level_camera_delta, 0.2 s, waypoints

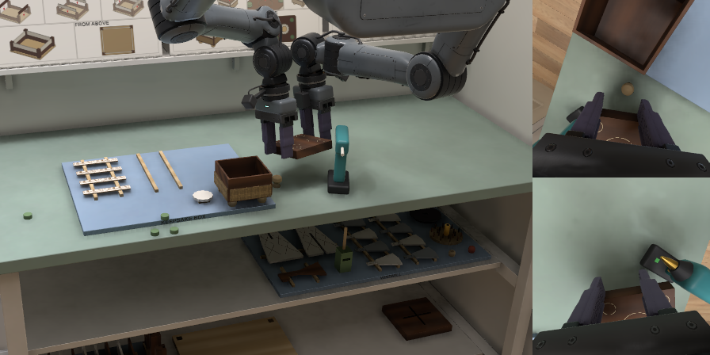R 151 762 1773, 15 98 -13, 61 -19 -77, 50. L 56 759 1672, 10 98 -16, -61 19 77, 50. Base. Camera 1630, 2 44 90, 100 -4 0

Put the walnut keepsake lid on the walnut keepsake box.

R480471481500501501501 L488469487501501498500 B500500500
